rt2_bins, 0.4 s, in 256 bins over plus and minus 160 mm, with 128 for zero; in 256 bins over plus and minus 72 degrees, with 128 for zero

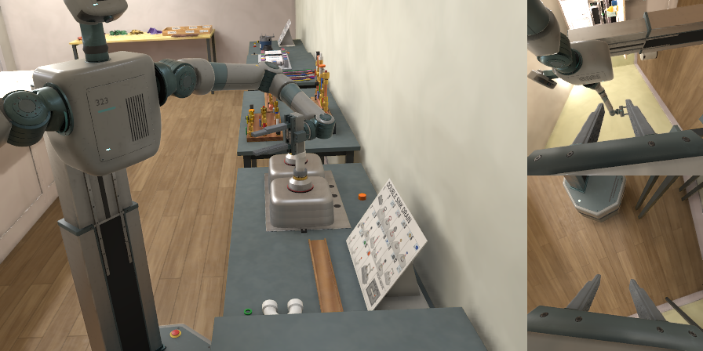R 393 -587 289, 0 0 -100, 99 17 0, 67. L 314 335 466, -35 -94 -2, 1 2 -100, 50. Base. Camera 1219 -697 984, -59 69 -42, 77 63 -4

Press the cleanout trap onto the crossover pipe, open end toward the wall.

0 128 128 128 128 128 128 121 145 106 111 149 125 113 137 128 128 128
